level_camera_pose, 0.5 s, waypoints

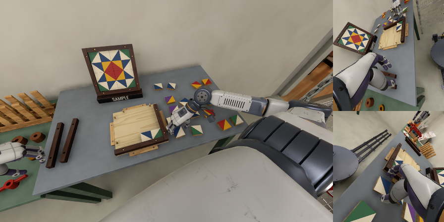R 64 589 335, 0 100 0, -93 0 -36, 63, tips 15 8 125, 24 86 125, 7 86 125, -10 40 66, -22 39 60. L -466 472 125, 0 100 0, -65 -1 -76, 38, tips 15 -20 125, 24 -74 125, 6 -73 125, -10 -40 66, -21 -39 59. Base. Head -35 52. Camera 1433, 0 79 61, 100 0 0
R516647334500600500407500464063t500500500i500500500m500500500r500500500l500500500 L383618281500600500435499424038t500500500i500500500m500500500r500500500l500500500 B500500500 E500500

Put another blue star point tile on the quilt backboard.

R516652334500600500407500463063i500499500
